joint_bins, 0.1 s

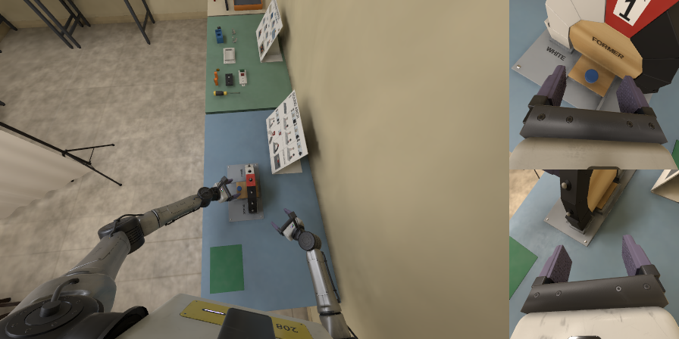R joints -19 10 -15 95 58 -39 110, 324 -98 960, 48 66 -58, 81 -59 0, 80. L joints 17 34 -64 71 -47 8 -101, 440 165 917, 52 -63 -58, -77 -64 -1, 80. Torso joints 680. Base. Head 10 68. Camera 216 10 1803, 37 7 -93, 17 -98 0

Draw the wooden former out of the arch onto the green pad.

128 128 128 128 128 128 128 216 126 118 137 113 127 136 121 129 128 128 128 128 128 128
